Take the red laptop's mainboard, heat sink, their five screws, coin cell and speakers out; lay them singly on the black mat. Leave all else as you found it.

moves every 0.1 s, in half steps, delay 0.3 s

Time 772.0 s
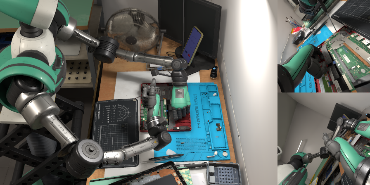C543 R482757530432466565572486568000t554600577i523546556m505545553r488542547l471540543e436745434 L519809541500600501505499600001t518465606i518441608m507457574r490460565l479461559e449762599

R525502510498588504500
R525502508500584504500
R526500503500582504500
R528500497500584502500e415608577
R527500491500586502500
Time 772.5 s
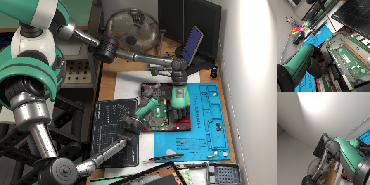C543 R490756535497465594599487499000t554600577i523546556m505545553r488542547l471540543e416757431 L519809541500600501505499600001t518465606i518441608m507457574r490460565l479461559e449762599

R529502487500590502500
R528502481502594504500 Li499496504
R526504479502594504500
R524504478502594504500e503544646
R520504478500592502500e535524631
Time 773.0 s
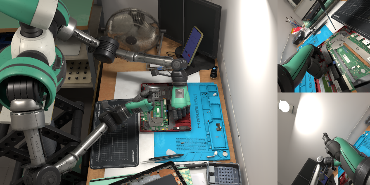C543 R499756532560465572573487433000t554600577i523546556m505545553r488542547l471540543e398781456 L519809541500600501505499600001t518465606i518441608m507457574r490460565l479461559e449762599

R514500479500584502500e553510609
R508500481502572502500e557500589
R507500485502556502500e545494570
R503500490502540502500e529494551
R501502494e513496527
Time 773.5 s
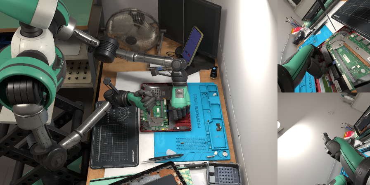C543 R504756524593466511507488401000t554600577i523546556m505545553r488542547l471540543e405787485 L519809541500600501505499600001t518465606i518441608m507457574r490460565l479461559e449762599

R500504500500500500500e500500502
R502504504500490500500
R500504504500486500500
R500504504500488500500 Li499496503
hold
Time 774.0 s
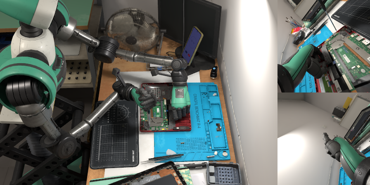C543 R505757522594466492487489401000t554600577i523546556m505545553r488542547l471540543e408786491 L519809541500600501505499600001t518465606i518441608m507457574r490460565l479461559e449762599

hold
R502500500
L498510502
R502502500500498500500
R502504500500496500500 L498512502
R502506502500494500500
